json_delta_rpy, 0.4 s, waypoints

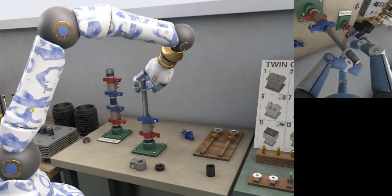R 506 -18 1005, 7 70 -71, 5 71 70, 39, tips 0 29 102, 23 13 147, -23 13 147. Base. Camera -173 -727 1268, 66 69 -28, 70 -71 -9

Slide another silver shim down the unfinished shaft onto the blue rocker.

{"arm": {"position": {"x": 0.0, "y": 0.0, "z": -60.0}, "rotation": {"roll": 0.2, "pitch": 0.7, "yaw": -0.1}, "grip": 0.17, "thumb": {"thumb_x": 0.0, "thumb_y": -0.1, "thumb_z": 0.3}, "index": {"index_x": -9.4, "index_y": -0.8, "index_z": -2.8}, "middle": {"middle_x": 9.1, "middle_y": -1.4, "middle_z": -2.8}}, "base": {"forward": 0.1, "left": 0.1, "turn_left": 0.0}}
